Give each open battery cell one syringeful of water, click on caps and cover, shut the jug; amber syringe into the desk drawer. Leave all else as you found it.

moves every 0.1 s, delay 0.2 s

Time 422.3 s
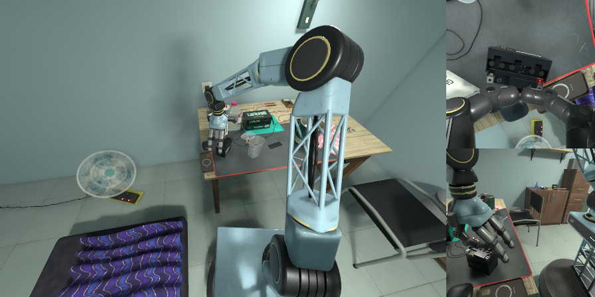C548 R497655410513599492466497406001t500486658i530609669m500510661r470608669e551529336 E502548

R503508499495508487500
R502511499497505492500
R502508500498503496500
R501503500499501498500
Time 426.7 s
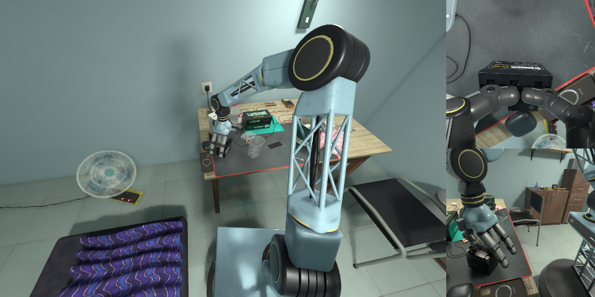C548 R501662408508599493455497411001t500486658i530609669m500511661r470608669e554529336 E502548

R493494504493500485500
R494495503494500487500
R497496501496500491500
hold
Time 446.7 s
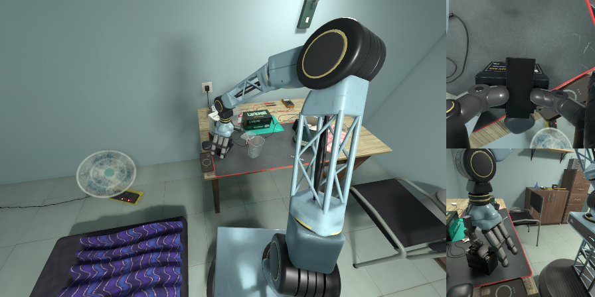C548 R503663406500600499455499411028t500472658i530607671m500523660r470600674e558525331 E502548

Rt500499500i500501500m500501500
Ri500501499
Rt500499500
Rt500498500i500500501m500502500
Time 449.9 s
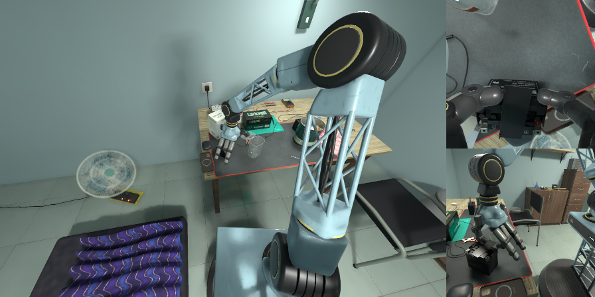C548 R511666402500600500455500411042t500465658i530624657m500531660r470625657e561523328 E502548

Rt500505500m500495500
Rt500505500m500495500
Rt500500499m500498499r500499501
Rt500501499i500495504m500496498r500494505
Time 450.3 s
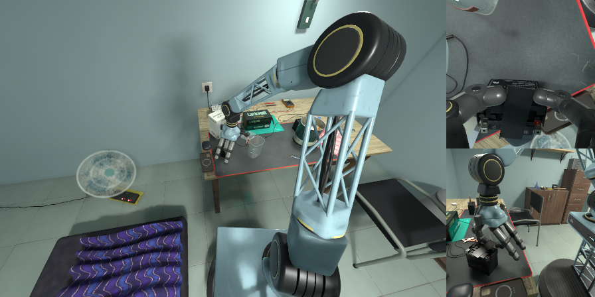C548 R511666402500600500455500411034t500469658i530624657m500527661r470625657e561523328 E502548

Ri500493506r500493506
Rt500503499i500492506m500495498r500492506
Ri500492506r500492506
Ri500492506r500492506
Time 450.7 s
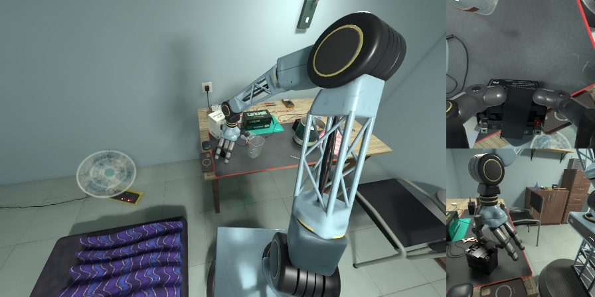C548 R511666402500600500455500411034t500469658i530618662m500526660r470618662e561523328 E502548

Rt500503499i500493505r500492505
Ri500493505r500492505
R500494500i500492505r500493504
R501486499
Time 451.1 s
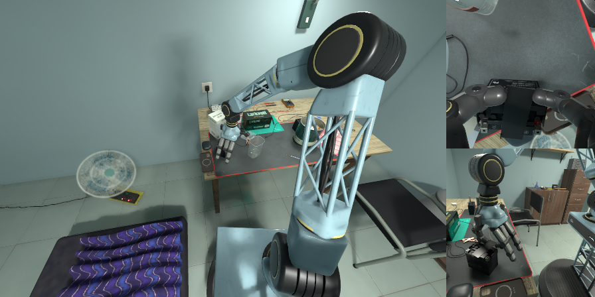C548 R511666402500600500455500411033t500469658i530609669m500526660r470608669e561523328 E502548

R502479499499500496500
R504476498496500491500
R505475497491500483500
R510473495487500475500
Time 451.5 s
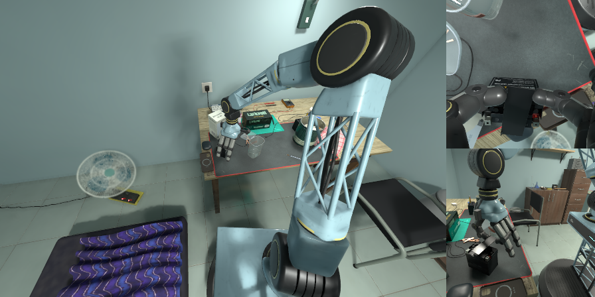C548 R512659402505600498455500411033t500469658i530603672m500526660r470604672e560521325 E502548

R511476494485500470500
R511479494485500468500
R510483495485501468500
R509486495484501468500
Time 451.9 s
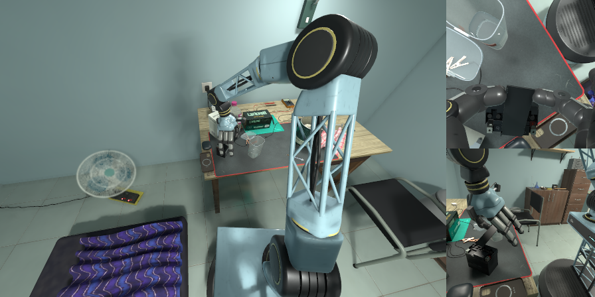C548 R517649399539590480455500411033t500469658i530603672m500526660r470604672e548526332 E502548

R508491496484500467500
R506496497484500467500
R500502499486500471500
R496507502488500475500
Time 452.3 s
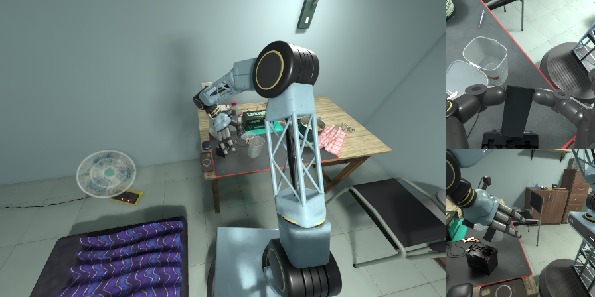C548 R521644397571560464455500411033t500469658i530603672m500526660r470604672e533539346 E502548

R494510503491500480500e459538519
R491513504494500486500e460529510
R489513504497499492500e468521505
R492509503e482512503
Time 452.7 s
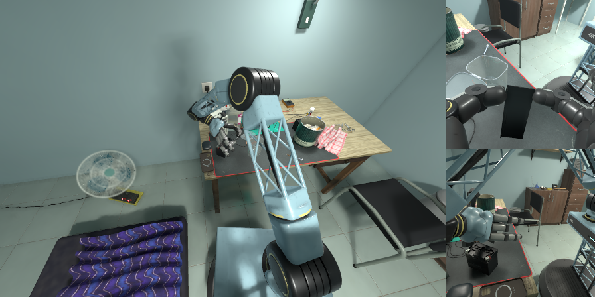C548 R519647398584534457454500411033t500469658i530603672m500526660r470604672e518554354 E502548

R497504502
hold
hold
R495501503e492503499
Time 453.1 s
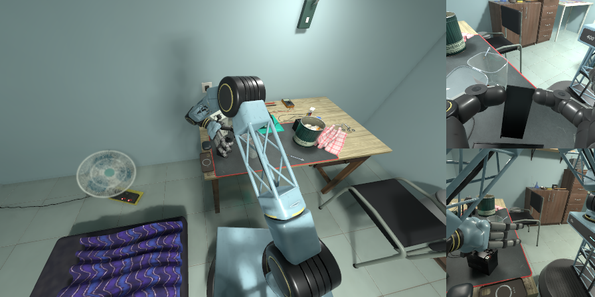C548 R517649399585531458455501411033t500469658i530603672m500526660r470604672e514557355 E502548

R489502506e484507498
R485502507500500501500e480509498
R485502507500500502500e485507498
R487501507502500505500e492501497
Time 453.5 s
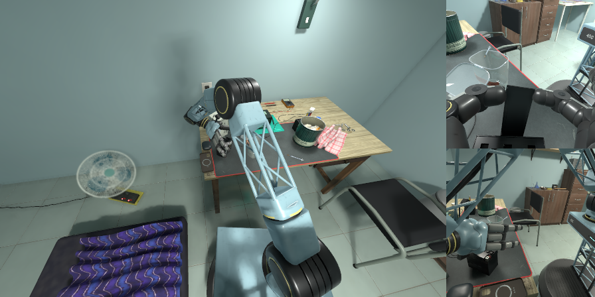C548 R514650400585531457455500411033t500469658i530603672m500526660r470604672e509559354 E502548

R488501506504500507500e495495494
R493499503503500506500e496494494
R497499501
hold
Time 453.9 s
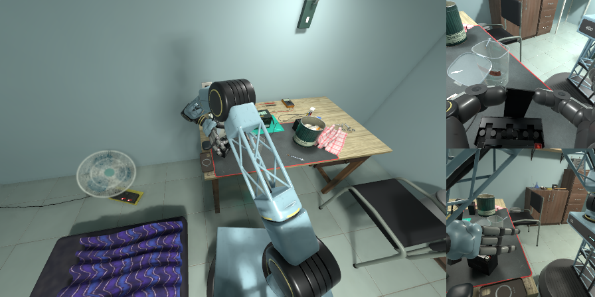C548 R509650403582539458455500411033t500469658i530603672m500526660r470604672e506559352 E502548

hold
hold
R497500502504500507500
R493501504507500514500
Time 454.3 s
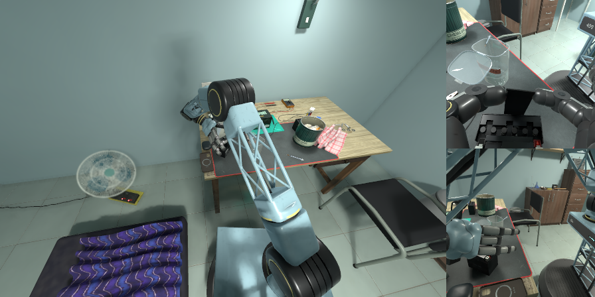C548 R509650403582539458455500411033t500469658i530603672m500526660r470604672e506558352 E502548

R492499504509500518500
R492502504509500519500
R492502504510500519500
R493502504510500519500
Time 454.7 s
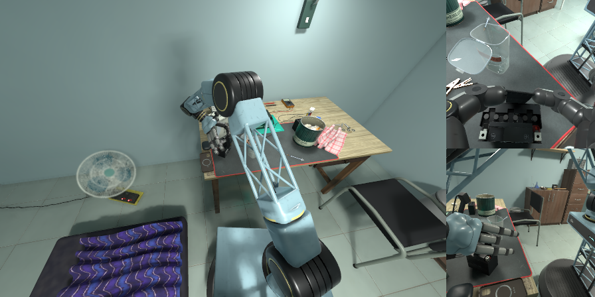C548 R506651405572560464455500411033t500469658i530603672m500525660r470604672e512550348 E502548

R493502504509500519500
R493502503509500519500
R494503503509500518500
R495502503508500516500
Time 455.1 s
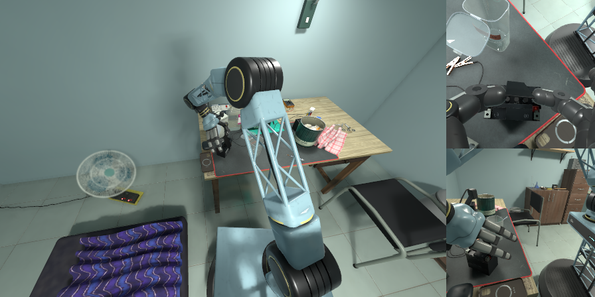C548 R502653406554580473455500411033t500469658i530603672m500525660r470604672e521539342 E502548

R497502502505500511500
hold
Rm500497499
Ri500502498m500498500r500502499
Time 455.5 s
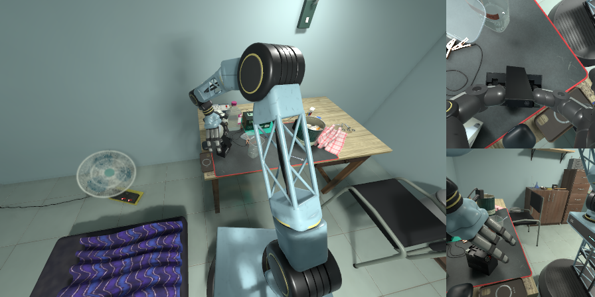C548 R500654407541589480455500411032t500470658i530603672m500525659r470604672e527534338 E502548

Ri500504497r500504498
Ri500505497r500505497
R500500500500501501500i500505498m500497499
R499502501503501507500
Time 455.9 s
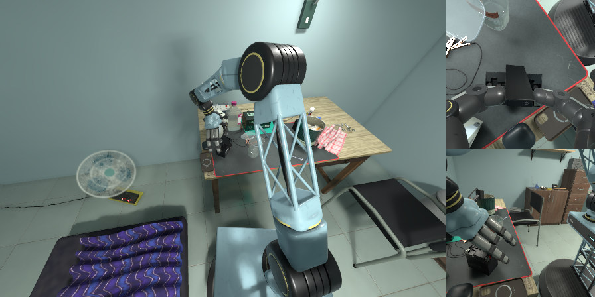C548 R500654407541589480455500411033t500470657i530607670m500526660r470607670e527534338 E502548

R497504502506500513500
R497504502509500517500t500502500m500497499r500501499
R495505502509500518500i500501499
R496506502509500518500t500501501i500515488m500500501r500516488
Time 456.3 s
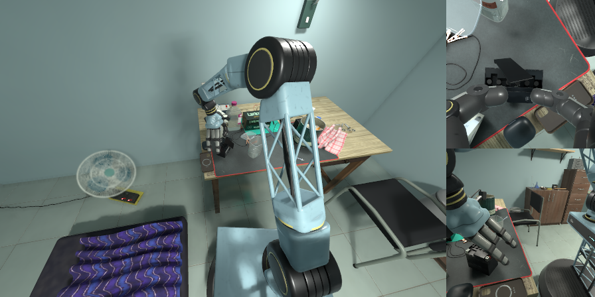C548 R499655408528595486454500411028t500471657i530610669m500523659r470609668e533529335 E502548

R496505501507500515500t500504501m500497501
Rt500505500m500496501
R499500500t500505500m500495500
Rt500505500m500495500
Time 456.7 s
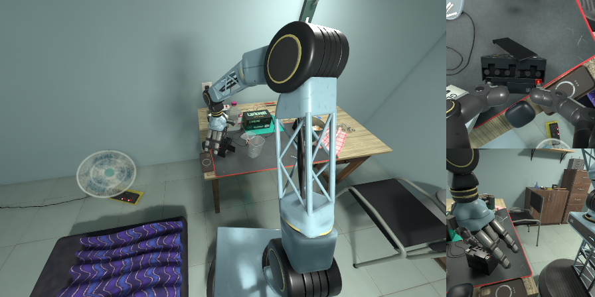C548 R497657409510599495454500411023t500474658i530623658m500520660r470624658e540525330 E502548

Rm500495500
R500500500t500504500m500495500
Rt500504500m500495500
Rt500504500m500495500
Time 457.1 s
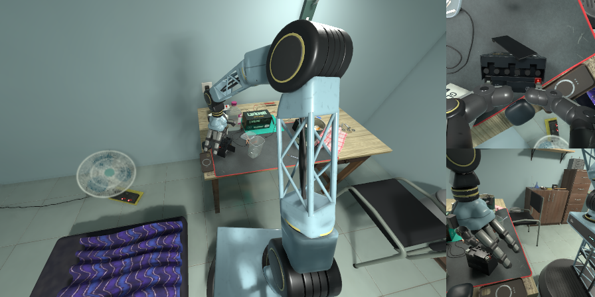C548 R497657409509599495454500411012t500479658i530625657m500514660r470625657e541525330 E502548

Rt500505499m500495500
Rt500505499m500495500
R500498500t500501500m500505500
R500489499t500496500m500509500
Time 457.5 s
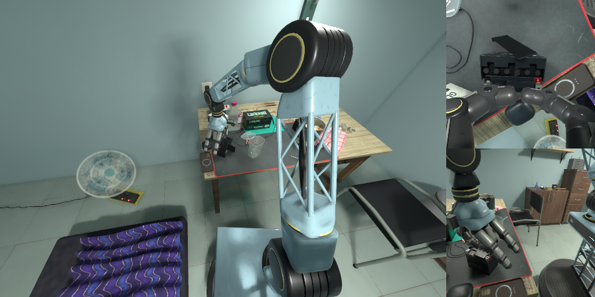C548 R497657409509599495454500411001t500484658i530625657m500508660r470625657e541525330 E502548

R501479499500502500500t500492500m500513500
R503475499498509500500t500489500m500512500
R504479499495516500500t500488501m500512500
R505487498492523500500t500489500m500510500
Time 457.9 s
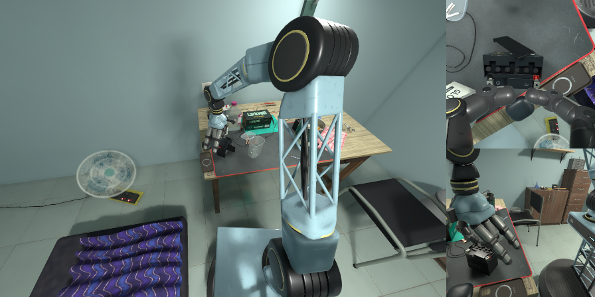C548 R497651409509599494450499413019t500478658i530625657m500521660r470625657e541523327 E502548

R505491497491526501500
R506494496492528502500
R507496496492528503500
R508497496492529504500
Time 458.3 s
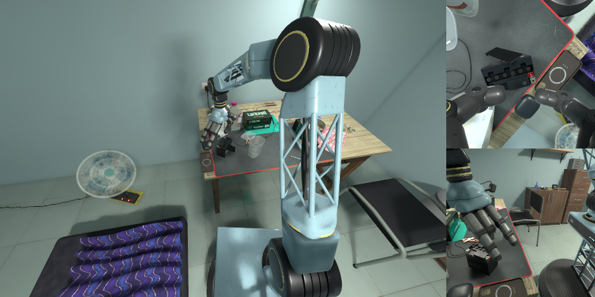C548 R499646407503598481423490436039t500468658i530625657m500530660r470625657e542524328 E502548

R508499497492529505500
R509500496493528506500
R508501495494528507500
R508501495495528507500
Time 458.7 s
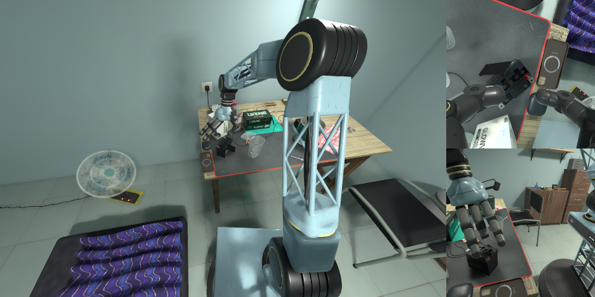C548 R502646405487595473406480473040t500467658i530625657m500530660r470625657e547524329 E502548

R508502495495528507500
R509503495496528508500
R509504494497529508500
R509504494498529509500
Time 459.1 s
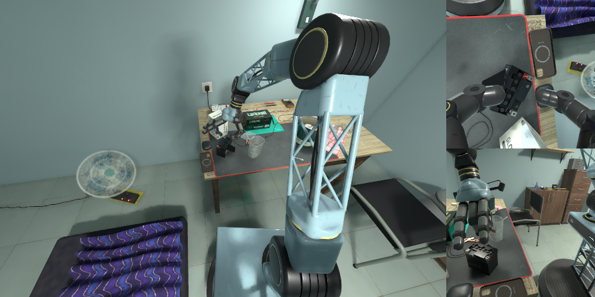C548 R504646404468591475405470514040t500467658i530625657m500530660r470625657e553521326 E502548

R508505494499528509500
R509505494500528509500
R508505493501529509500
R507506493502529508500e507487475
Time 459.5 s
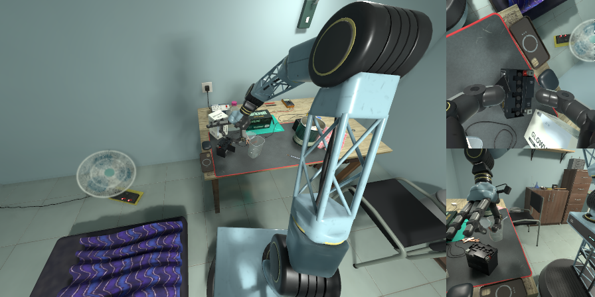C548 R507648402450586490423461550040t500467658i530625657m500530660r470625657e558517318 E502548

R507508493503528508500e505488476
R505508493504527508500
R505507494504526507500
R504507495504522505500
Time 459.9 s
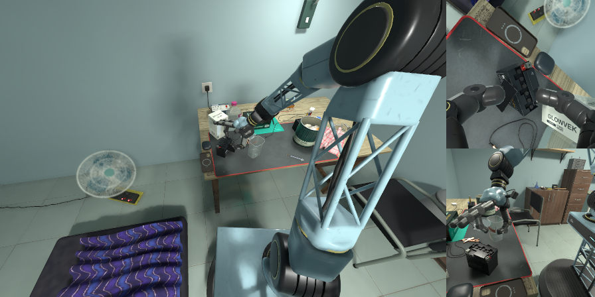C548 R509651400441579515453451574040t500467658i530625657m500530660r470625657e561513309 E502548

R503507496504519504500
R503507496504517504500e510498491
R502506496504515503500
R502505497503513502500
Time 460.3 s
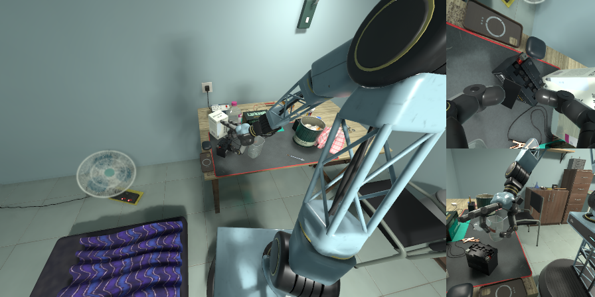C548 R511654399443574536480445581040t500467658i530625657m500530660r470625657e564511304 E502548

R501506498503512502500
R500506498503512502500
R500507498503512502500e485499501
R500507499503512502500e479499502
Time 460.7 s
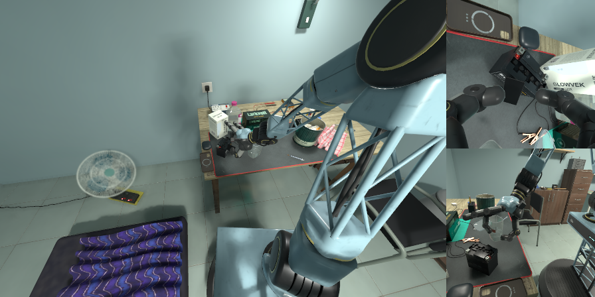C548 R511656398449571548496442581040t500467658i530625657m500530660r470625657e564510303 E502548

R500508500503511502500e479500505
R500510501502508501500
R499510502502504500500
R499507502
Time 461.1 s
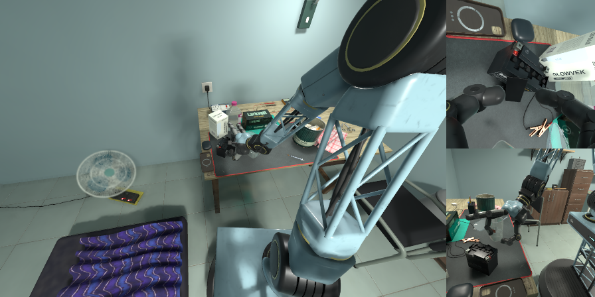C548 R512659398454568558510439579040t500467658i530625657m500530660r470625657e557510305 E502548

hold
hold
R498504503
R495509505
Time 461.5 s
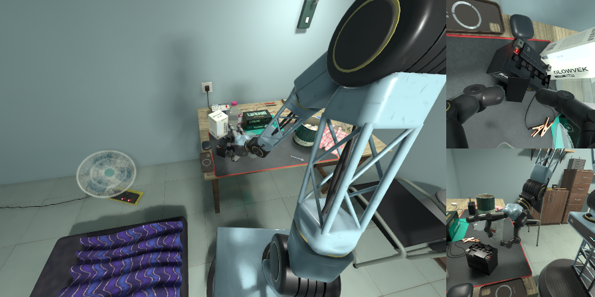C548 R511661399455567559510438578040t500467658i530625657m500530660r470625657e556511307 E502548

R493511507499500499500
R494508506
R497504504
hold
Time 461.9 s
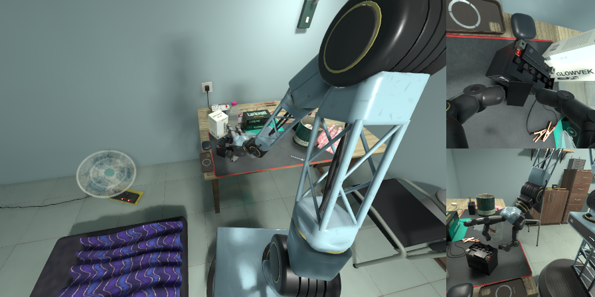C548 R509665401456568558510439578040t500467658i530625657m500530660r470625657e555513312 E502548

R500500500
hold
hold
R500500500
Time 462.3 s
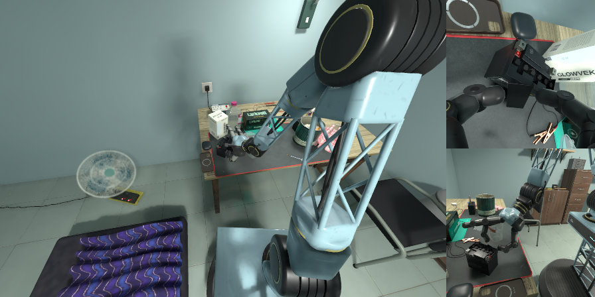C548 R509665401456568559510439578040t500467658i530625657m500530660r470625657e555514312 E502548

R499501501
R498502502
R498502502
R499502502501500500500
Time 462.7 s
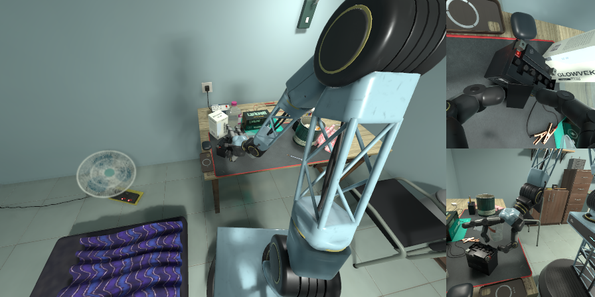C548 R509666402456568559510439578040t500467658i530625657m500530660r470625657e554514313 E502548

R499502502
R499502501
hold
R500500500
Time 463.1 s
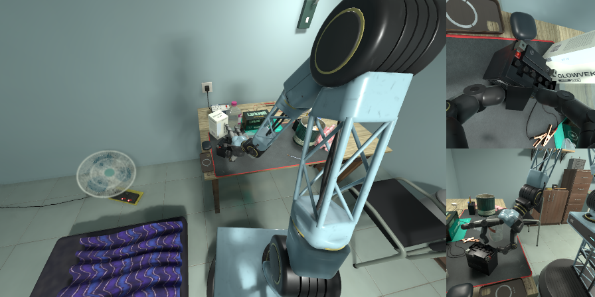C548 R508667402456568559510438578040t500467658i530625657m500530660r470625657e554515314 E502548

hold
hold
Rt500504500m500498500
Rt500508500m500495500
